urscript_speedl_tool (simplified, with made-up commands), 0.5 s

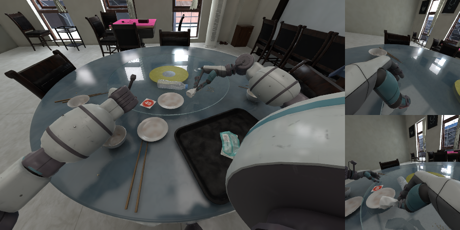R 145 374 600, -60 72 -34, -66 -22 72, 0, tips 21 48 154, 30 64 155, 6 61 154. L -261 418 557, 15 70 70, 97 4 -24, 63, tips 21 -17 154, 30 -99 155, 6 -101 155. Camera 481, 0 71 70, 100 0 0

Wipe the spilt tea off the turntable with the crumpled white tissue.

right: speedl(in_tool([-0.139, 0.025, -0.137, 0.00, 0.01, 0.00]), a=5)
right: rq_move(255)
right: set_thumb([0.004, 0.025, -0.015])
right: set_index([-0.001, -0.018, -0.010])
right: set_middle([0.002, -0.008, -0.006])
left: speedl(in_tool([0.000, 0.000, 0.000, 0.00, 0.00, 0.00]), a=5)
left: rq_move(121)
left: set_thumb([0.000, 0.000, 0.000])
left: set_index([0.000, 0.000, 0.000])
left: set_middle([0.000, 0.002, -0.002])
